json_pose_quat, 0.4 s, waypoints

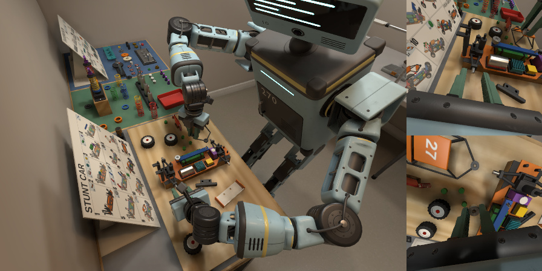R 441 -91 110, 1 0 -100, -51 86 0, 21. L 589 101 88, 0 -85 -53, -100 0 -1, 30. Base. Camera 708 437 742, -35 -59 -73, -88 47 4
{"right": {"position": [0.441, -0.091, 0.110], "rotation": [0.004, -0.262, 0.965, 0.000], "gripper": 0.021}, "left": {"position": [0.589, 0.101, 0.088], "rotation": [0.340, 0.616, -0.621, 0.344], "gripper": 0.030}, "base": [0.000, 0.000, 0.000]}

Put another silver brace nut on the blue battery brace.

{"right": {"position": [0.418, -0.026, 0.125], "rotation": [0.003, -0.563, 0.827, 0.001], "gripper": 0.000}}
